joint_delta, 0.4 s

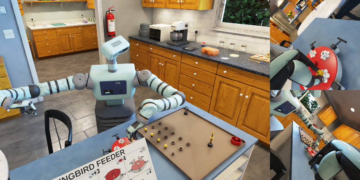R joints 57 83 -15 65 -87 135 56, 480 -411 201, 0 43 -90, -1 90 43, 0, tips 18 37 67, 15 40 105, 5 37 63. L joints 77 56 -48 99 108 -77 18, 565 97 61, -2 -3 -100, -51 86 -2, 4, tips 13 -27 105, 13 -49 106, 6 -37 57. Torso joints 157. Base. Camera 1341 47 752, -89 8 -45, 9 100 -1

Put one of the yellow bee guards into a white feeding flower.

R501500499499500500500500t501500500i500500500m500500500 L501499499499500499500499t500501500i500499499m500500499 B500500500
